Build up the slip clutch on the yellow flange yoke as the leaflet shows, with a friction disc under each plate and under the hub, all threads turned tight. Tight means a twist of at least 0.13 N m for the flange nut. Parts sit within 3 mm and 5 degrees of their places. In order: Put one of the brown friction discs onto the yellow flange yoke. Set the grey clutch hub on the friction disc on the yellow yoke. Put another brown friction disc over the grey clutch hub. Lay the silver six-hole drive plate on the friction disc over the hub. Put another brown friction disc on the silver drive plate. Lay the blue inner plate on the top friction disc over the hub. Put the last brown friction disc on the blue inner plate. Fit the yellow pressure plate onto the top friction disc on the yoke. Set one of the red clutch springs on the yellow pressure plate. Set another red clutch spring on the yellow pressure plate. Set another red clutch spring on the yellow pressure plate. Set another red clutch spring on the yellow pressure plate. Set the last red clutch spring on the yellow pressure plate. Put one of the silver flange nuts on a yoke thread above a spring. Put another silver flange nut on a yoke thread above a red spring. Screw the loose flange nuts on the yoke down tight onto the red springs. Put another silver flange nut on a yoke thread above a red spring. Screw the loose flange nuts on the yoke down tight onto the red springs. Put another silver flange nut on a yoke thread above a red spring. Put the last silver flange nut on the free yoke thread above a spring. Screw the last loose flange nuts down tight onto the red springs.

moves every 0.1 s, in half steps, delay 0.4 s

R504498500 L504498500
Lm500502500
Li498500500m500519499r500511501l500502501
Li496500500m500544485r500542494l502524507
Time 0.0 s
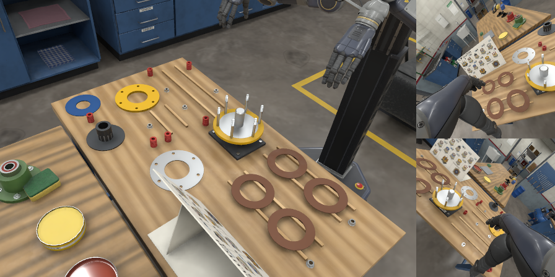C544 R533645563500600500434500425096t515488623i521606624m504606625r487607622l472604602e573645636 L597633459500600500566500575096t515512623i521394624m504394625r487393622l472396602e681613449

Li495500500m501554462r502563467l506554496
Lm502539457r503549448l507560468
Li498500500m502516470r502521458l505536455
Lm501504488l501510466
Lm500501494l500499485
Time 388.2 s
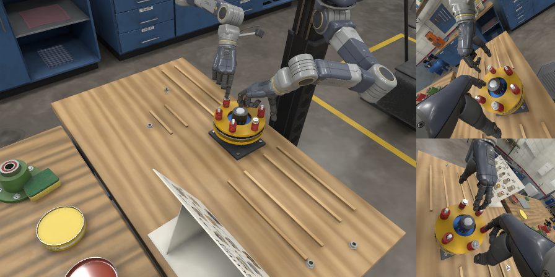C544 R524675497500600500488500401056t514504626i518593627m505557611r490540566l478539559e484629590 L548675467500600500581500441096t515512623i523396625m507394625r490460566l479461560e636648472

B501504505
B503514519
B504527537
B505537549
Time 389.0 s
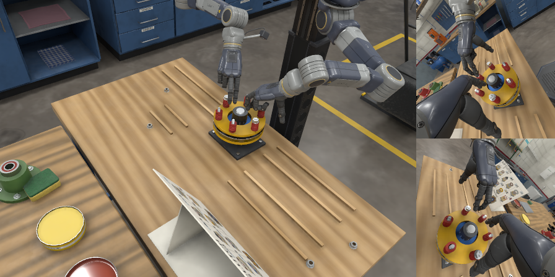C544 R531675489500600499494499400096t515488623i524606624m506606626r490540566l478539559e487629578 L557674461500600500584499446096t515512623i523396625m507394625r490460566l479461560e645648469

L485490521
hold
hold
hold
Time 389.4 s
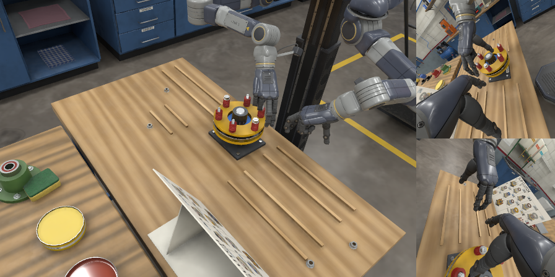C544 R556675466499600501507501400096t515488623i524606624m506606626r490540566l478539559e497629551 L584676440499600501590502457096t515512623i523396625m507394625r490460566l479461560e668648464

hold
hold
R499496508500500500500
hold
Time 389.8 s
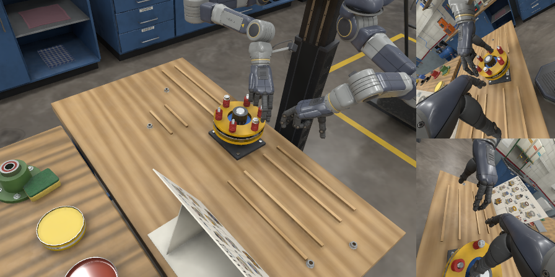C544 R552675470500600499506499400096t515488623i524606624m506606626r490540566l478539559e496629552 L581674444501600500590499457096t515512623i523396625m507394625r490460566l479461560e667648464

hold
R493500510t500507501i500493501m500493500 L504500494500496500500t500488501i500507500m500507500
R483500523t500511501i500488501m500488500 L509502485500490500500t500484501i500512500m500512500
R463498546500498500500t500514501i500487501m500489500 L514504475500484500500t500486501i500512500m500512500
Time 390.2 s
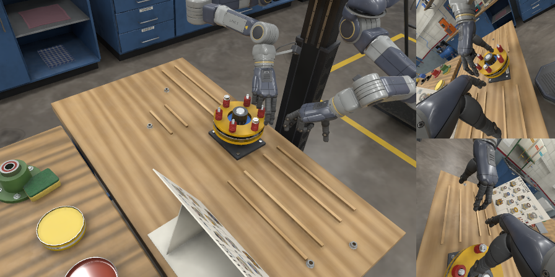C544 R554675468500600500507500400096t515488623i524606624m506606626r490540566l478539559e497629552 L583675443500600500590500457096t515512623i523396625m507394625r490460566l479461560e668648464

R446498566t499512500i500489500m500489500e454506571 L516506465500478500500t500488500i500511500m500512500
R435498578500498500500t499512500i500489500m500488500e453502585 L517506457500472500500t500487500i500512500m500512500
R431498583500498500500t500513500i500490500m500488500e458506595 L521506453498470500500t500487500i500512500m500512500
R433498582500498500500t500513500i500489500m500488500e463512605 L523506450498470500500t500489500i500512500m500512500
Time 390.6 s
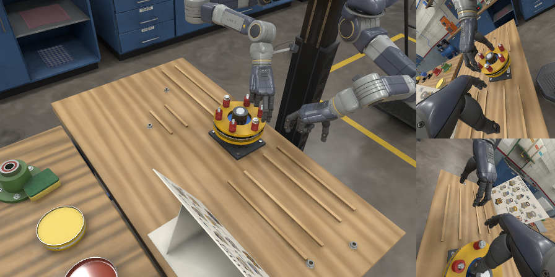C544 R552675470500600500506500400088t516495624i524598626m506599626r490540566l478539559e495630554 L583675441500600500592500460084t515502624i523404626m507401625r490460566l479461560e668648464

R433498582500498500500t500511500i500488500m500488500e471512610 L523508448500468500500t500491500i500510500m500512500
R431502585502498500500t500501500i500497500m500496500e481514611 L523512448500468500500t500498500i500505500m500505500
R429504583502498500500t501509498i500495499m500495498r500500499l501500499e491518613 L523512450498470500500t500498500i500503500m500505500
R429514577500496500500t500501500i500496500m500496500r500500501l501500500e501522612 L525518448498468500500t500498500i500502500m500502500
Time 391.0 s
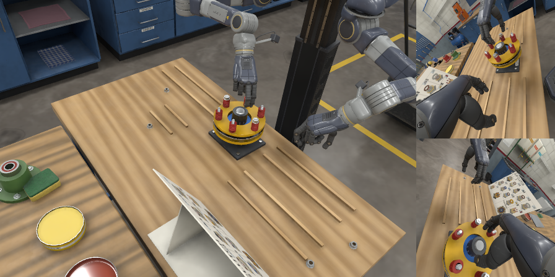C544 R538675486500600500508500400058t515511624i524583626m506584626r490540566l478539559e485631573 L587677431500600500598500479053t515486624i523419625m507416625r490460566l479461560e671649466

R427526573t500503500i500496500r500500501e513526603 L527526448498468500500t501488498i500507499m500506499r500500498l500500498
R426538567t500509499i500495499m500496499r500500499e520536595 L527534448498468500500t500497499i500502499m500502499r499500500l501500500
R428544563500498500500t502524494i499488497m500489496r500500497l500500498e528538586 L529538448500468500500t500502500i500499500m500501500r500500501l500500501
R428548563t500499500i500501500m500501500r500501500l500500501e531532578 L529540448500468500500m500499501l500500501
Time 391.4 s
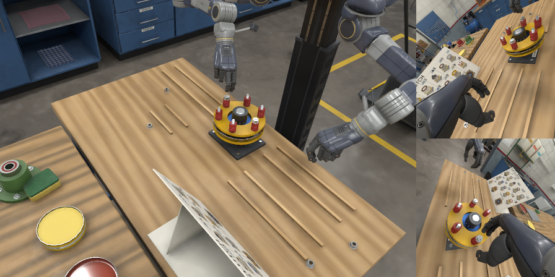C544 R523675504500600500510500400039t515520624i524574625m506574625r490540566l478539559e481634598 L592680419500600500600500503037t515479625i523428625m507427625r490460566l479461560e673649467

R426548561m500504502r500500501l500500501e533528570 L527540448498468498500
R426548561502498500500t499487503 L527540448498468498500
R428548563500496500500 L529538448498468500500
R428548563500496502500 L529540450498468500500e490506497
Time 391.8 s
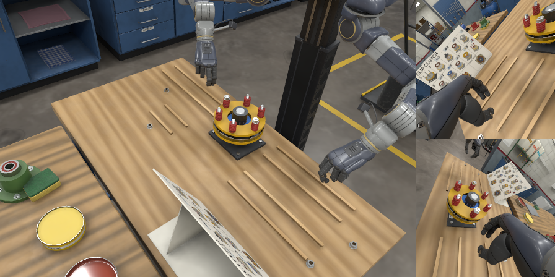C544 R507683519500600499511499401018t516533622i523566624m506566623r490540565l479539559e485642621 L598687407500600501596500528028t515474624i523432625m506431625r490460566l479461559e673651468

R428548563 L527540450498468500500e488502493
R428548561 L529540448500468500500
R428548561500498500500e521522517 L529540448500468500500
R431544557e515516509 L525538452498468500500
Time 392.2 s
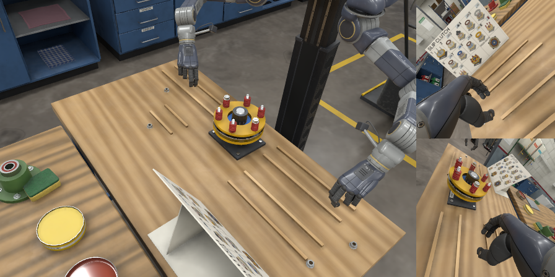C544 R490694533500600499513499401031t515524624i524570625m506570625r490540566l478539559e493649635 L604696395500600500586500550032t515477624i523430625m507430626r490460566l479461560e672654469

R439538552500498502500e510514503 L523534458498472498500
R456528539500498502500e504510500 L518522469498480498500
R475516524 L511512481498488500500
R489506511 L506504494
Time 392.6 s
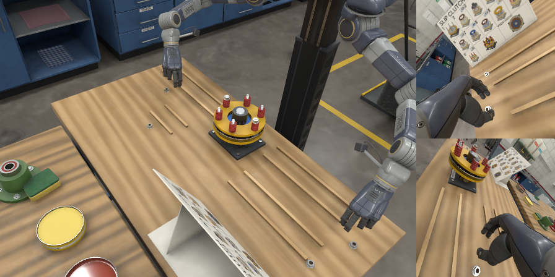C544 R474705546500600499514499401032t515523624i524570625m506570625r490540566l478539559e500655642 L610706383500600501571500570032t515477624i523430625m507430626r490460566l479461560e669655467

L504500500
hold
hold
L500498502
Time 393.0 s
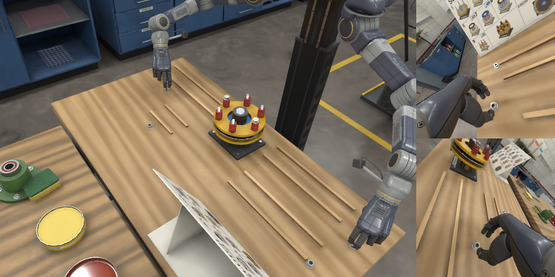C544 R464711554500600499515499401032t515523624i524570625m506570625r490540566l478539559e502657642 L614711376501600500560500580032t515477624i523430625m507430626r490459566l479461560e665656465

hold
hold
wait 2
L502498500
R502498500
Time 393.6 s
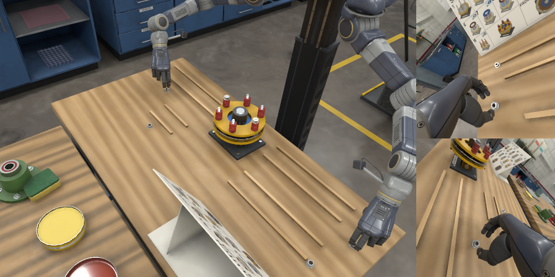C544 R463712555500600500515500401032t515523624i524570625m506570625r490540566l478539559e502657642 L614712375500600500559500581032t515477624i523430625m507430626r490459566l479461560e665656465

hold
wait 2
R502508502500498500500 L502506502
R502518502 L502516502500498500500
R502528502 L500526502
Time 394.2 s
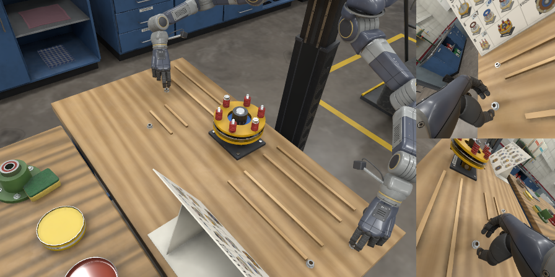C544 R463712554500600500515500401032t515523624i524570625m506570625r490540566l478539559e502657642 L614712375500600500559500581032t515477624i523430625m507430626r490459566l479461560e665656465

R502534500 L500532502
R502530500 L500530502
R502522502 L502520502
L502510502
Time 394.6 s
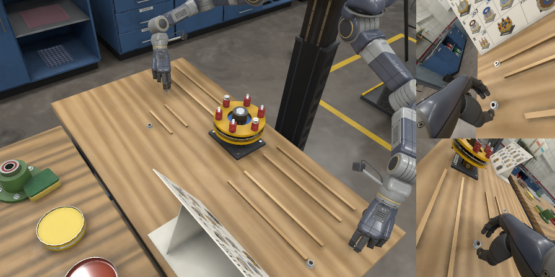C544 R464714554500600500516500401032t515523624i524570625m506570625r490540566l478539559e502658642 L615713375500600500558500581032t515477624i523430625m507430626r490459566l479461560e664657465

R500502502
hold
hold
Rt500504500i500497500m500496500 Lt500496500i500504500m500505500
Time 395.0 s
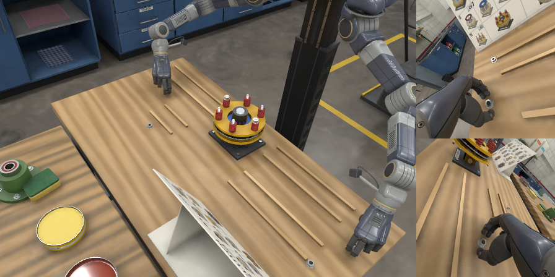C544 R464720554500600500516500401032t515523624i524570625m506570625r490540566l478539559e503662641 L615720375500600500558500581032t515477624i523430625m507430626r490460566l479461560e662660466

Rt500511500i500489500m500489500 Lt500488500i500511500m500511500
R502502502t500509500i500491500m500492500 Lt500495499i500501499m500502499r500500499
Rt500507499i500499500m500498499r500500499l500500499 Lt501492498i500503499m500503498r500500497l501500497
Rt501510497i500498499m500497498r500500497l501500497 Lt501493498i500503499m500503498
Rt501509498 Lt500494499i500504500m500504500r500500497
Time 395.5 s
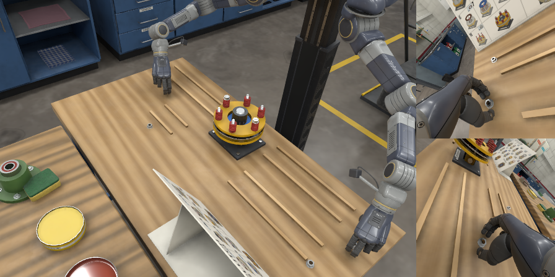C544 R464720554500600500516500401031t515524624i524570625m506569625r490540566l478539559e503662640 L615720375500600500558500581030t515476624i523431625m507431626r490459566l479461560e662660466

Rr500500497l501501497 Lr500500497l500500497
Rt500505499r500500497
Rl500500498 Lr500500497l500500498
R500500502r500500497l500500498 Li499503499m500502499r499500497l500499498
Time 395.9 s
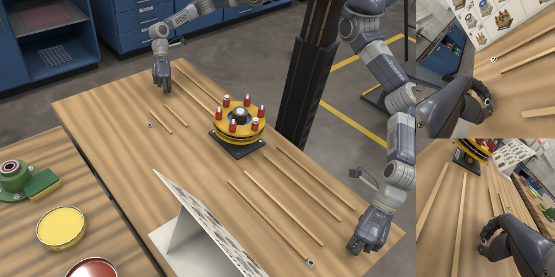C544 R464720554499600500516500401015t515532624i524563625m506562625r490540565l479539558e503662641 L615720375500600500558500581014t516466623i524437625m507438624r490460564l479461557e662660466

Lt501496499r499499498
hold
Rm500497499r500501499l500501499 Lr500499499l500499499
Lr500499499
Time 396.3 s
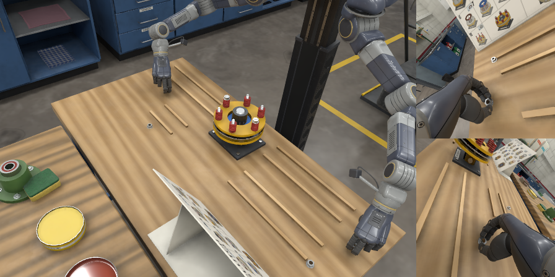C544 R464720554499600500516500401012t515534624i524562625m506561625r490540561l479540555e503662641 L615720375500600500558500581013t515466623i524437625m507439625r491460560l479461554e662660466

R502498502 L500496502r500499499
R502492502r500501499l500501499 L500490502
R500482502 L502482502
R500472502 L502472502
R504462498 L499462508500502500500
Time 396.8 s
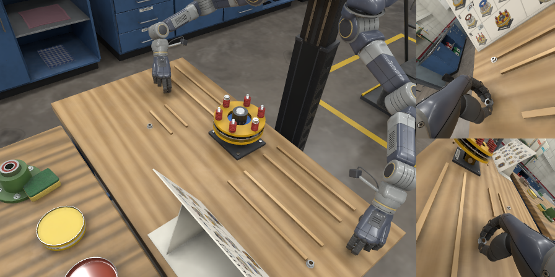C544 R464720554500600500516500401012t516534624i524562625m507561625r490541559l478541553e503662641 L615720375500600500558500581013t515466623i523438625m507439624r490459558l478459552e662660466

R511452489500498500500 L494454524500506500500
R521444479500496500500e482472497 L489448543500512500500
R532440468500494500500e477468491 L482446565500518500500
R539438459500492500500e475470486 L477446582500522500500
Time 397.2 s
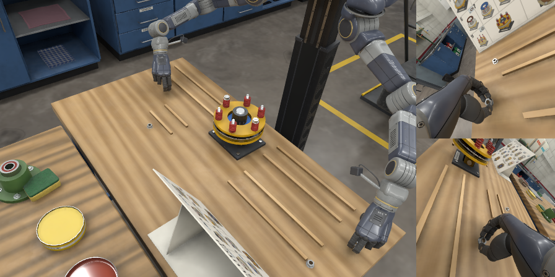C544 R464718554500600500516500401012t516534624i524562625m507561625r490541558l478542552e503661641 L615718375500600500558500581013t515466623i523438625m507439624r490458558l478459552e663659466

R541438455500492500500e473470480 L476446588500524500500e542490525
R543438455500492500500e472468476 L476446588502524502500e535486522
R541436455500492500500e472468472 L474444588502524502500e529486518
R541438455500492498500e470468466 L474446588502524500500
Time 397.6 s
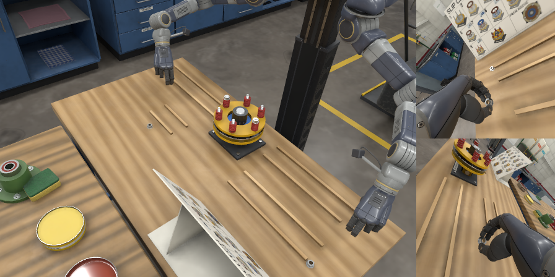C544 R468705550499600500519500402012t516534624i524562625m507561625r490542558l478542552e500655641 L612706384501600499565500576013t515466623i523438625m507439624r490458558l478459552e671657469

R541436455498490500500e472466466 L474446588502524500500
R541438457498490500500e473466462 L474444588502524500500
R543442455500492500500e473466458 L474446588500524500500
R543448451500492500500e473468448 L468452588502526502500
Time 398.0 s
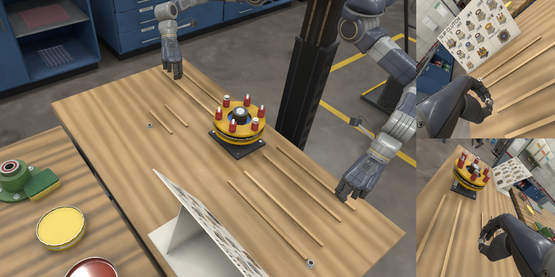C544 R477691539499600500525501403012t516534624i524562625m507561625r490542558l478542552e494648636 L606694403500600499578501563013t515466623i523438625m507439624r490458558l478459552e680655475

R543462445500490500500e476478445 L455464587502528502500
R542480441500490500500e480486437 L446476588502528500500
R542494437500490498500e482490433 L439488586502528500500
R542502435498490498500e486496431 L437494584500528500500
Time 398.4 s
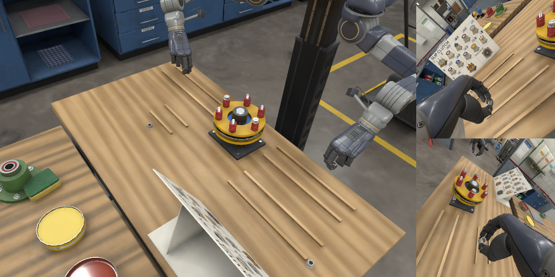C544 R485679530499600500531500405012t516534624i524562625m507561625r490542558l478542552e487640628 L601684420501600499587500550013t515466623i523438625m507439624r490458558l478459552e684651478

R542504433498490500500e489498427 L435494582500528500500
R542504435500490500500e493496424 L435494582500528502500
R542504435500490500500e495494428 L437496584502528502500
R542504435498490502500e501496424 L437496584502528500500
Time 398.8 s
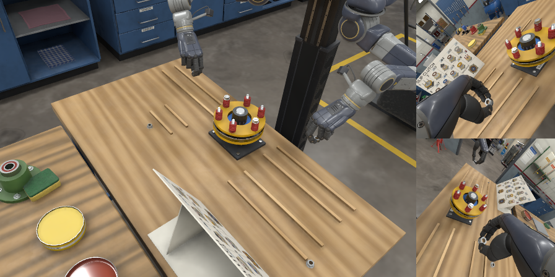C544 R496673516500600501539501408012t516534624i524562625m507561625r490542558l478542552e483636614 L589677441501600499596500529013t515466623i523438625m507439624r490458558l478459552e683649475

R542502435498490500500e505496426 L435494584500526500500
R540502435498490500500 L437494582500526502500
R538504439498490500500 L441496578500526502500
R535504448498490500500 L448498567500522500500e432492472
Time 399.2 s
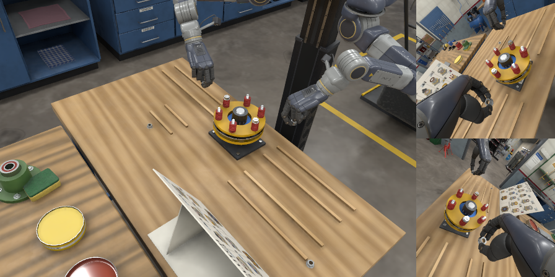C544 R504673502500600501545500411012t516534624i524562625m507561625r490542558l478542552e481634598 L576676457500600499599500510013t515466623i523438625m507439624r490458558l478459552e674649468

R526508464 L463504550500516500500e451490481
R515512481500498500500 L480510531500510500500
R508516493500498500500 L491514515
R504516500 L498516506500502502500t502496499i500502500m499502499
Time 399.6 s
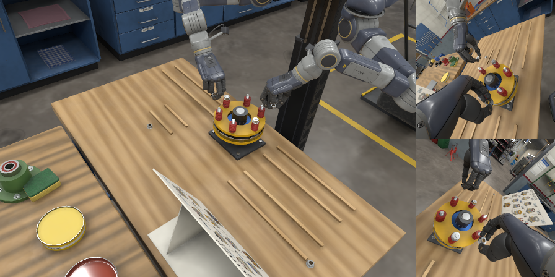C544 R513675485500600500553500415012t516534624i524562625m507561625r490542558l478542552e483634581 L561675477500600499599500487013t515466623i523438625m507439624r490458558l478459552e659647459

hold
hold
Li500503499
Li499504499
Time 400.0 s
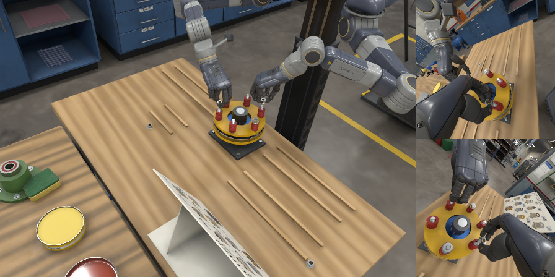C544 R517677479500600500556500417012t516534624i524562625m507561625r490542558l478542552e485635575 L555677484501600499598499478013t515466623i523438625m507439624r490458558l478459552e652646457

hold
Lt500496499
R502500502
hold
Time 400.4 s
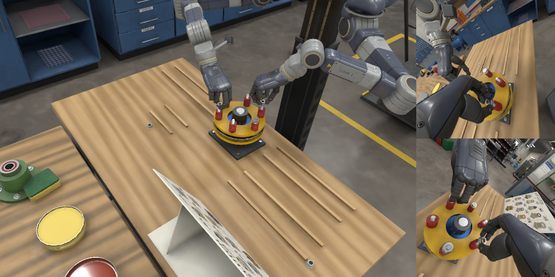C544 R517679479500600500556500417012t516534624i524562625m507561625r490542558l478542552e485636575 L555679484500600499598500478012t516466623i524437625m506440624r490458558l478459552e652648457

hold
R500500504
hold
hold
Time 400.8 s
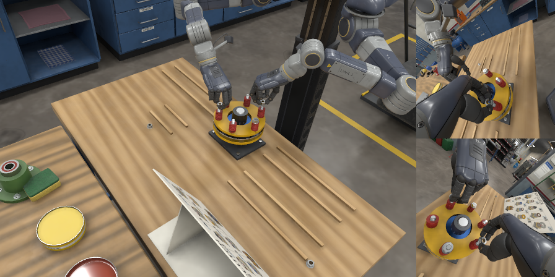C544 R517679479500600500556500417012t516534624i524562625m507561625r490542558l478542552e485636575 L555679484500600499598500478012t516466623i523438625m506440624r490458558l478459552e652648457

hold
R500500502498500500500 L502500500502500500500
R498502504 L502502500504500502500
R498504504 L502506500
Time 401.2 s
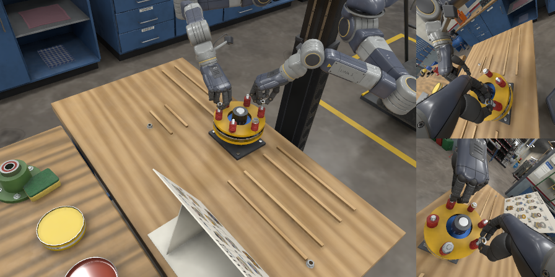C544 R517679480500600500556500417012t516534624i524562625m507561625r490542558l478542552e485636575 L555679484500600499598500478012t516466623i523438625m506440624r490458558l478459552e652648457

R500508504 L502510502
R500510502 L502510502
R500510502 L500510502m501500501
R500508502 L500510502
R502508502 L502508502
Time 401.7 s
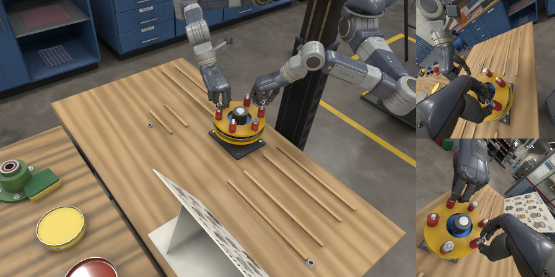C544 R517680480500600499556499417012t516534624i524562625m507561625r490542558l478542552e485637576 L555679484499600501598501478012t516466623i523438625m506440624r490458558l478459552e653649458

R502504502498500500500 Lt500496499m500502499
hold
hold
Rt500502500i500499500m500498500 Lt500498500i500502500m500501500
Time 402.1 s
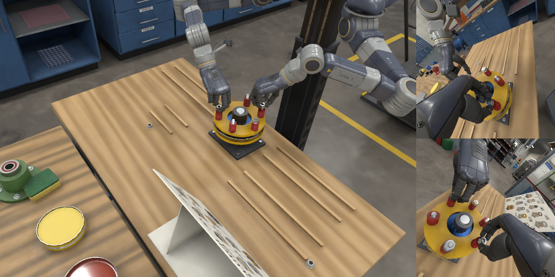C544 R517682480500600499556499417012t516534624i524562625m507561625r490542558l478542552e485638576 L555682484499600501598501478012t516466623i523438625m506440625r490458558l478459552e654651459

Rt500501500i500500501m500500501 Lt501500500i500499500m500500501
Rt500499500i500502500m500502500 Lt500501500i500498500m500498500
Rt500497500i500503500m500503500 Lt500503500i500497500m500497500
Rt500496500i500504500m500504500 L500500502t500504500i500496500m500495500
Rt500493500i500505500m500505500r500500502l500500501 Lt500506500i500495500m500493500r500500502l500500502
Rm500505500r500498503l500498504 Lt500505501r500500503l500500503
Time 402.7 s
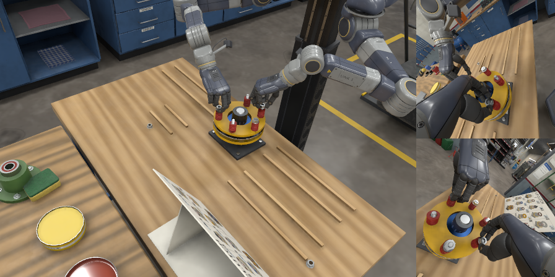C544 R517683480500600498556499417013t515533624i524562626m506561625r490542558l478542552e485639576 L555682484499600501598501478013t515467624i523437626m506439625r490458558l478459552e654651459

Rt500496500r500499506l500499503 Lt500504501r500501504l500501503
Rt500498500l501498505 Lt500503500r500500504l500500503
Rr500501503 Lt500502500l500500502
R494498494r500500502 L499498492r500500502
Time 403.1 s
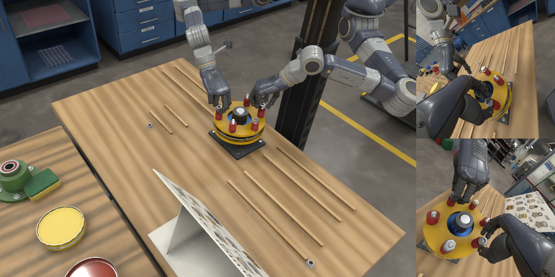C544 R517683480500600498556499417024t515528624i524567625m507566625r490541559l478542553e485639576 L555683484499600501598501478024t515472624i523432625m506433625r490458559l478459553e654651459

R479496477502500500500r500500502l500500502e508490471 L498498470498500498500r500500502l500500501
R480494467504500500500 L506498464
R496496470 L519498477r500501501l501500501
R530498496 L527498516r500501501
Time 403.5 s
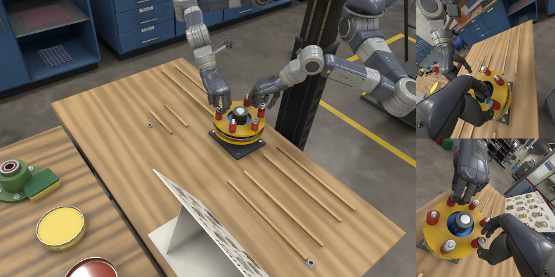C544 R517683480500600498556499417028t515525624i524569625m507569625r490541564l479539558e485639576 L555683484499600501598501478029t515475624i523431625m506431625r490458563l478459557e654651459

R566498534 L526498568l501501501e510498503
R556498561 L504500588500500498500i501501500
R517498573e482504557 L468500568i501508499r500500501
R465496542t505505500e489506541 L452500507l500501501
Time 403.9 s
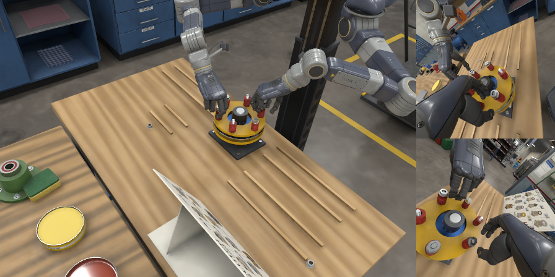C544 R514682474500600500556500417029t515525624i524569625m507569625r490541566l479539560e487637570 L557682478500600501598500478030t515476624i523431625m506431625r490459565l478459558e656651459

R425500485t501501500e502506498 L456500439
R438504444e513500457 L491502418
R484506433e520496441 L536502440
R536502464i498496500e514496463 L554502501
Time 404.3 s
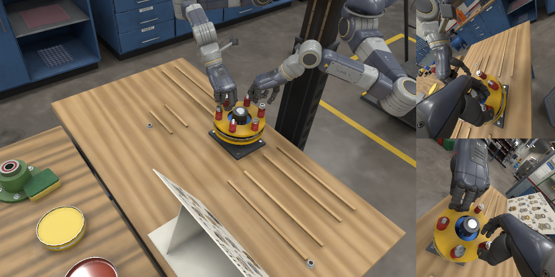C544 R522682484499600500556500417030t514523624i524569625m507569625r490541566l479539560e484637578 L556682490500600500598500479031t515476624i523430626m506430625r490460566l479460559e652650458

R578496521e498494502 L545498569
R562494560e486496535 L510496588
R517496575e483506553 L468500570
R463496542t506505500i500501500e489510543 L450500507i501502500
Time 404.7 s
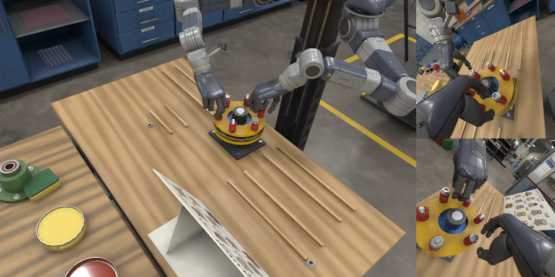C544 R514683474500600501556500417030t515524624i524569625m507569625r490541566l479539560e486638572 L556683478501600501598500479031t515476624i523431625m506431625r490460566l478461560e653650458

R425502483t501501500e502506498 L456500439
R440504442 L491502418
R482506431 L536502438
R538502464i500496499 L554502501t497497500i500499500
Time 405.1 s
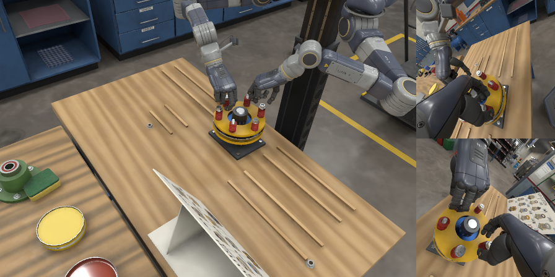C544 R521682485499600500556500417030t515523624i523569626m507569625r490541566l479539560e484637578 L554682491500600500598500478030t515476624i523431625m506430625r490460566l478461560e652650458

R578496523e496490506 L547496569t499499500
R562494562 L512494589
R517496575t508503500 L468500568i500508499e443490480
R465498542t506505500 L448500507e439490480
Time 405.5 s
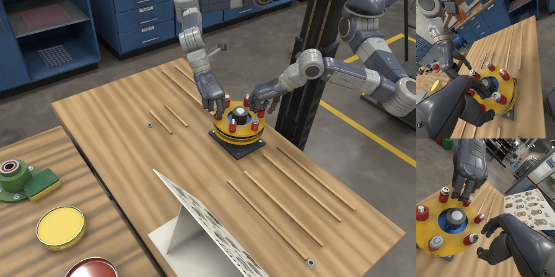C544 R512683475500600500556500417031t515524624i523570626m507569625r490541566l479539560e486638572 L554683478501600501598499478031t516477624i524431626m506431625r490460566l478461560e653650458

R425502483t501502500 L456502437i500501500e471492490
R438504442 L491504416
R482506431t499500500 L536502438
R538504464i498496500 L554500503
